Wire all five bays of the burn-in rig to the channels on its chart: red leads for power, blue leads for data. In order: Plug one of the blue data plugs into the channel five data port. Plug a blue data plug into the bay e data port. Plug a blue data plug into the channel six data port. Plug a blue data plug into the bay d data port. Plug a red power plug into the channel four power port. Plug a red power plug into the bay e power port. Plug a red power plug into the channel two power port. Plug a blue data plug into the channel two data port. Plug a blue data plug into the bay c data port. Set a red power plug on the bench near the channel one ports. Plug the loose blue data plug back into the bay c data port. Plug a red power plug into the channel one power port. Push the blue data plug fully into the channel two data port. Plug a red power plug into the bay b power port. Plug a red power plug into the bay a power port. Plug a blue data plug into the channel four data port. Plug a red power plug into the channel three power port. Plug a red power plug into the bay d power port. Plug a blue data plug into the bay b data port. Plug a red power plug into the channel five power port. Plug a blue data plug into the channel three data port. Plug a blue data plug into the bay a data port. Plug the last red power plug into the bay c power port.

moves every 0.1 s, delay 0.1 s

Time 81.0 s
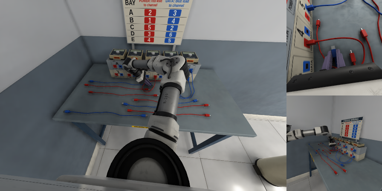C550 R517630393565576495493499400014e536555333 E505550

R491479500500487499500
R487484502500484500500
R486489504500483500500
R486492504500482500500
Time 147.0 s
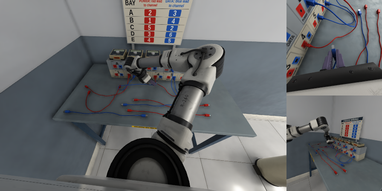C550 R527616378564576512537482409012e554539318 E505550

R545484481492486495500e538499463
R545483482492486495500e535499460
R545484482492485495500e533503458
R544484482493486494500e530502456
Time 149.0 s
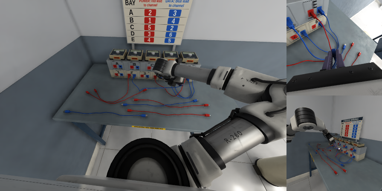C550 R564602362567570524566457439012e582540282 E505550

R483499507496496495500
R474498512493494492500
R470498514492493490500
R470498514491491488500
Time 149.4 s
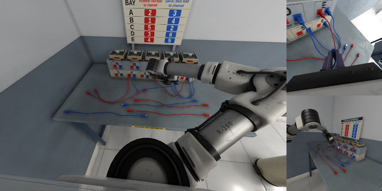C550 R556601366571566524566448446012e578539290 E505550

R472498513491490487500
R474498511491490486500
R476499510491490486500
R478499510491490485500
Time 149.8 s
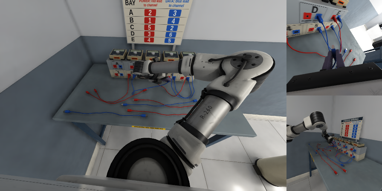C550 R545601371580554527561429463012e567536304 E505550

R479498510492490485500
R480498509493490485500
R481499508494491485500
R482499508494491484500
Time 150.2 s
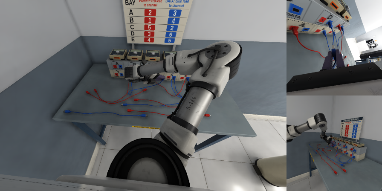C550 R536600375586540533548414480012e556535314 E505550

R483499508494490484500
R484499508495490484500
R485499507496490484500
R486501510496490484500e475498512
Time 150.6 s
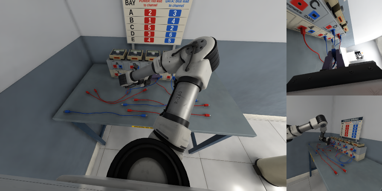C550 R529600378588522543528404493012e546535321 E505550

R488503514496490484500e474499512
R491507526497491486500
R496511537498492488500
R500513539499495492500
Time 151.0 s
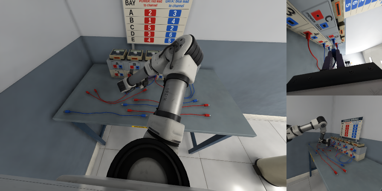C550 R525602387584506553507400500012e535535326 E505550

R502511535500497495500
R502507524500498498500
R501503515
R500501507499499500500
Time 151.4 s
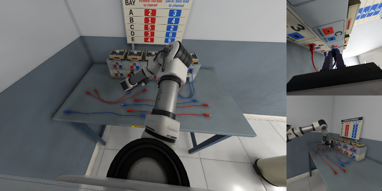C550 R525606399582500557500400501012e531541331 E505550

R500501503
hold
hold
hold
R501500506
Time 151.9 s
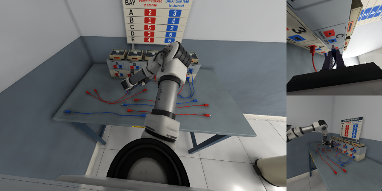C550 R525606401582501557500400501012e530542331 E505550

R502500512
R502500513
R501500510
R501499508
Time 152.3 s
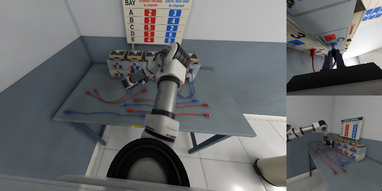C550 R526606404582501557500400501012e530543331 E505550

R500500507
hold
hold
hold
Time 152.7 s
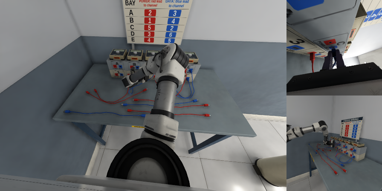C550 R526605407582500557499400501012e529544332 E505550

R501501502
R501501504
hold
R501501504
R501501504500499500500
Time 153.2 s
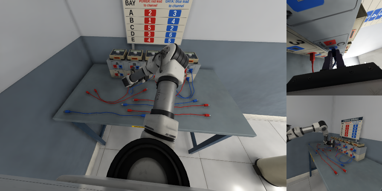C550 R526605407582500557500400501012e529544332 E505550

R501501505
hold
hold
R501501503
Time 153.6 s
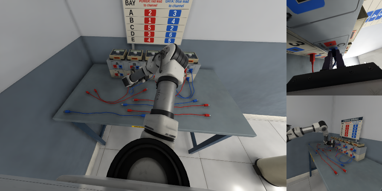C550 R526605408582500557499400501012e529544332 E505550

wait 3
R501501504
R501501505
hold
hold
R500501502
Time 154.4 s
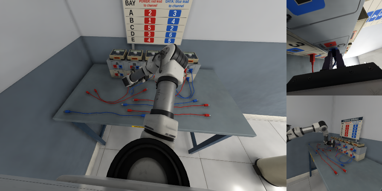C550 R526605408582500557499400501012e529544333 E505550

R500501499
hold
hold
R500501498
hold
